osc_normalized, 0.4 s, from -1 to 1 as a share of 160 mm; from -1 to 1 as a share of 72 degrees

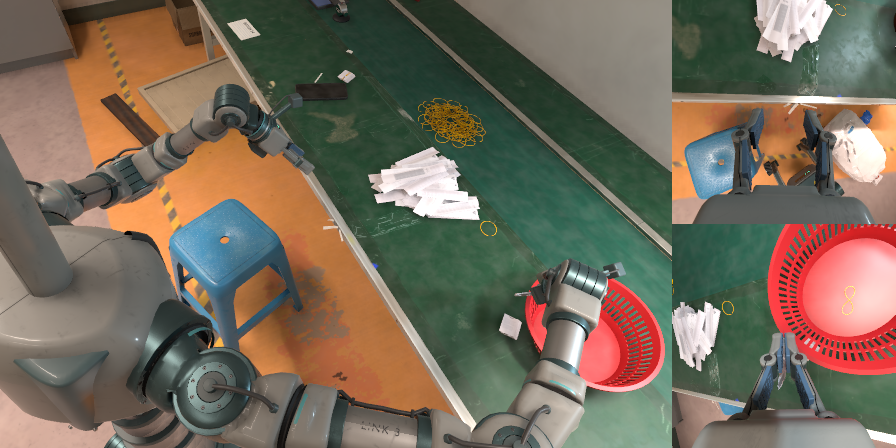R 597 -549 147, 52 6 -85, -52 -77 -37, 1. L 569 34 188, 45 -43 -78, -52 -84 16, 52. Base. Camera -46 -440 958, 52 32 -79, 56 -83 4

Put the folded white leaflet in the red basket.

[-0.110, -0.473, 0.037, -0.080, -0.031, -0.067, 1.00, 0.000, 0.000, 0.000, 0.000, 0.000, 0.000, -0.09, 0.000, 0.000, 0.000]
